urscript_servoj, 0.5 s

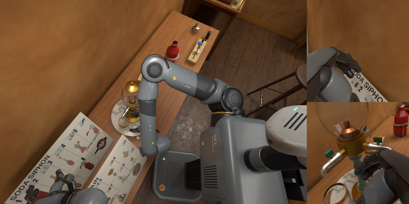R joints 101 37 -121 122 -121 99 45, 431 -192 173, 74 -10 -67, -13 -99 0, 66, tips 17 5 124, 27 88 125, 6 88 125, -13 40 67. L joints 42 44 -19 106 -153 75 -79, 678 118 372, 54 -54 -64, -70 -71 0, 66, tips 17 -5 124, 27 -88 125, 6 -88 124, -13 -40 67. Torso joints 728. Base. Camera 385 84 1012, -5 -44 -90, -99 -10 10
servoj([1.7584, 0.6470, -2.1161, 2.1231, -2.1084, 1.7332, 0.7807]) # right
rq_move(80) # right
set_thumb([0.017, 0.005, 0.124]) # right
set_index([0.027, 0.088, 0.125]) # right
set_middle([0.006, 0.088, 0.125]) # right
set_ring([-0.013, 0.040, 0.067]) # right
servoj([0.7354, 0.7706, -0.3343, 1.8437, -2.6782, 1.3159, -1.3863]) # left
rq_move(79) # left
set_thumb([0.017, -0.005, 0.124]) # left
set_index([0.027, -0.088, 0.125]) # left
set_middle([0.006, -0.088, 0.124]) # left
set_ring([-0.013, -0.040, 0.067]) # left
set_torso([0.728])
set_base([0.000, 0.000, 0.0000])

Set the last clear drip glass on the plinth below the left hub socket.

servoj([1.8186, 0.6591, -2.0509, 2.1856, -1.9994, 1.7702, 0.7824]) # right
set_index([0.028, 0.088, 0.125]) # right
set_ring([-0.013, 0.040, 0.066]) # right
servoj([0.7329, 0.7728, -0.3325, 1.8475, -2.6772, 1.3164, -1.3855]) # left
set_index([0.028, -0.087, 0.125]) # left
set_middle([0.006, -0.088, 0.125]) # left
set_base([0.000, 0.000, 0.0001])
